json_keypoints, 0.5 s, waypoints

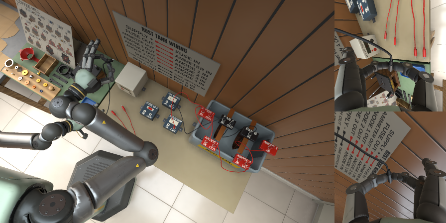R 599 -198 1300, 94 -32 -14, 31 59 75, 6, tips 0 -14 128, 23 78 145, 0 9 132, -23 77 146. L 427 -52 925, 56 -28 -78, -61 49 -62, 5, tips 0 14 128, 23 -87 141, 0 -9 130, -23 -84 143. Base. Camera 289 -516 1969, 26 8 -96, 26 -96 -1
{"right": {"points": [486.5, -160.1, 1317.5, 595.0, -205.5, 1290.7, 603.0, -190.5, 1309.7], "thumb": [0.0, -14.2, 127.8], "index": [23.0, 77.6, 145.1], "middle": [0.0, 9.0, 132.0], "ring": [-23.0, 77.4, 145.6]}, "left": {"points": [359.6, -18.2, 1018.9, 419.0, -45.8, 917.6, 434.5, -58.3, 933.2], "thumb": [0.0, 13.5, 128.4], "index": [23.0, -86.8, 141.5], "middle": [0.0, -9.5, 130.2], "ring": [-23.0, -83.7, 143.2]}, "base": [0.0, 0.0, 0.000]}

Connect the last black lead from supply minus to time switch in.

{"right": {"points": [488.2, -220.2, 1259.8, 588.5, -281.5, 1233.5, 598.1, -264.7, 1238.6], "thumb": [0.0, -7.4, 123.1], "index": [23.0, 77.4, 145.2], "middle": [0.0, -0.9, 126.3], "ring": [-23.0, 76.5, 145.4]}, "left": {"points": [358.7, -18.6, 1018.5, 419.7, -47.6, 918.7, 432.0, -57.4, 931.1], "thumb": [0.0, 2.4, 121.8], "index": [23.0, -88.9, 140.0], "middle": [0.0, 9.5, 118.0], "ring": [-23.0, -88.5, 139.4]}, "base": [0.0, -0.2, 0.000]}
